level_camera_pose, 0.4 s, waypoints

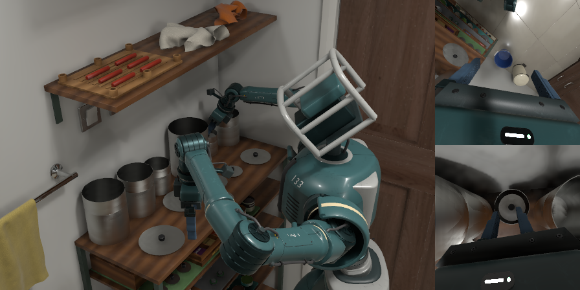R -50 1056 1949, -46 86 21, 41 0 91, 36. L -74 846 1091, 0 100 0, -7 0 -100, 110. Base. Camera 1176, -1 50 86, 100 2 0
R488764737454586521541500591036 L481712523500600500493500400110 B500500500

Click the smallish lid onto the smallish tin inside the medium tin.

R509775707452586516532500595036 L482712523
